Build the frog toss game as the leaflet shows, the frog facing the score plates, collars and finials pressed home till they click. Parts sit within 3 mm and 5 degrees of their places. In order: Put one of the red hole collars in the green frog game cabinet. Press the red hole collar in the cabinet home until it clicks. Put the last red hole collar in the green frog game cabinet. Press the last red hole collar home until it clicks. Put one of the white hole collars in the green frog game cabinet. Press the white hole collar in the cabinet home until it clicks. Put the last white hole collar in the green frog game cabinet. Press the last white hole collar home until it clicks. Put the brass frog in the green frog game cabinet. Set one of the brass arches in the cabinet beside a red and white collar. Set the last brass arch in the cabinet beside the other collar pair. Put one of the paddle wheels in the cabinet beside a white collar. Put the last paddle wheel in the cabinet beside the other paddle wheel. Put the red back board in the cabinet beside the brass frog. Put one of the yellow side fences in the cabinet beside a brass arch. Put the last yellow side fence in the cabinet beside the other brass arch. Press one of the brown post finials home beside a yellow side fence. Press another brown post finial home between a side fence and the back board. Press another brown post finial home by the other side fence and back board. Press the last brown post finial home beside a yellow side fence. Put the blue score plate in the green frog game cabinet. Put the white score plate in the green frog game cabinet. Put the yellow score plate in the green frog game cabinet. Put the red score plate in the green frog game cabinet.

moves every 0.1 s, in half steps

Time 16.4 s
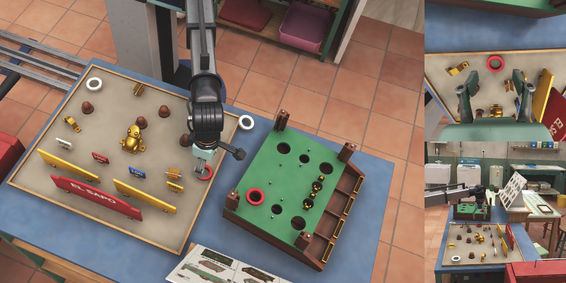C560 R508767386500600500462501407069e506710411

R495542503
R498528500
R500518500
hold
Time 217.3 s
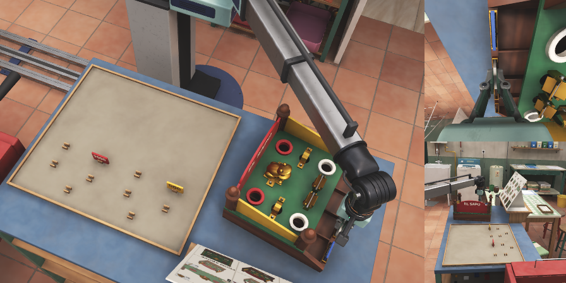C560 R598768343500600500414500551004e590713366

R500512500
R500512500
R500512500
R500510500
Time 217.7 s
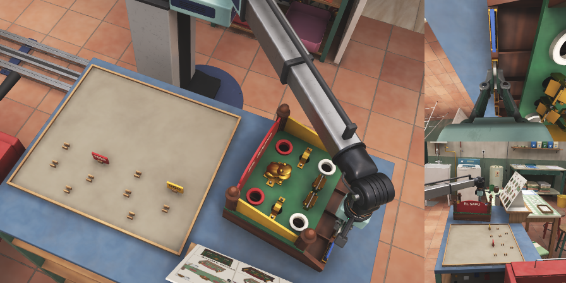C560 R598770343500600500414500551004e590715366

hold
R500506500
hold
hold
R500500500500500500500
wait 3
R500500500500500500512
hold
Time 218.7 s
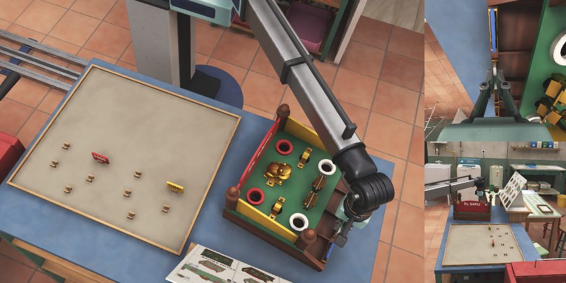C560 R598770343500600500414500551004e590715367

hold
hold
hold
hold
R500494500
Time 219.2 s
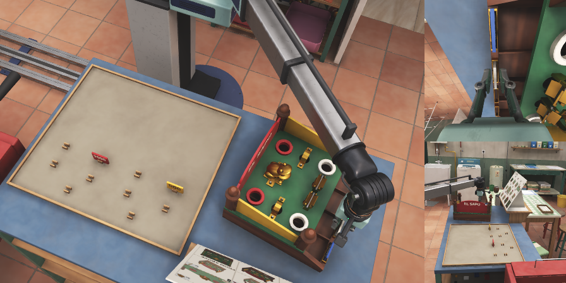C560 R598770343500600499414500551018e590715367

R500474500
R493446503502498500500
R478408506502492500500
R455386513500480500508
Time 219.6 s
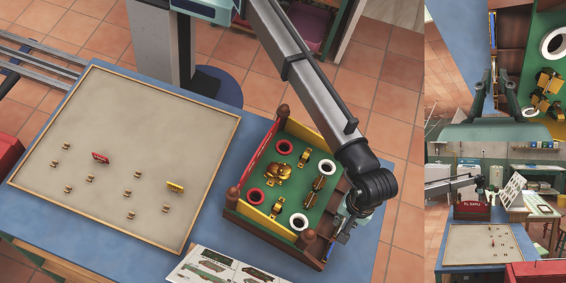C560 R597762343500600500413500549018e589707367

R424384522500466500500
R396396530500454500500
R375414534500446500500
R364430538500440500500
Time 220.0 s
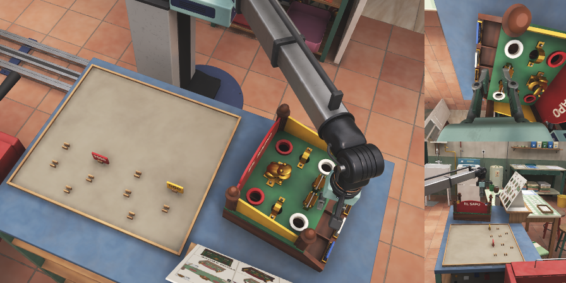C560 R584745347500600500405500530026e574690371

R357442541500436500500
R353452542500434502500
R351460544502434502500
R349468543502434502500
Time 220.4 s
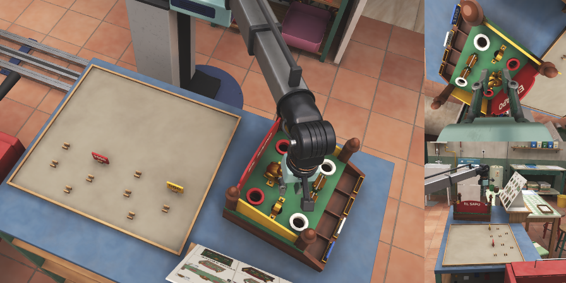C560 R555734355500600500401500487026e550682379

R349472543500432500500
R347480543500432500500
R347490543500432500500
R347502543500432502500
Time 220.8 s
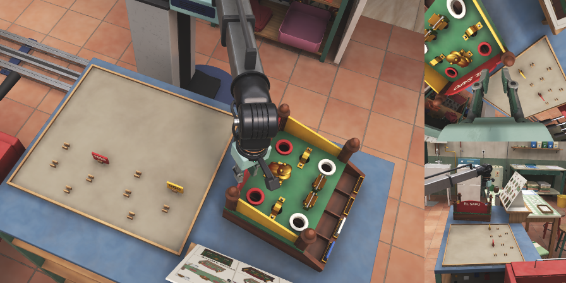C560 R528730362501600500415500448026e526679386

R349518543500432502500
R353540542500434502500
R364566538502438502500
R381590533502446502500
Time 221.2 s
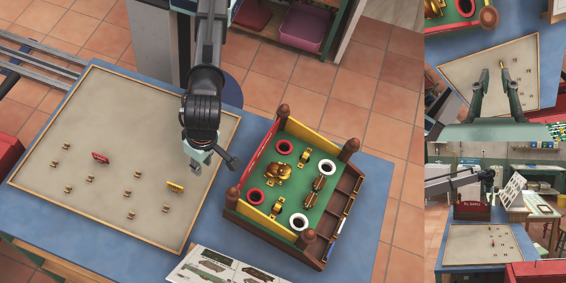C560 R504734368500600500438500421026e503685394

R407614526500458500500
R433620519500470500500
R461610513500482500500
R480588506500490502500
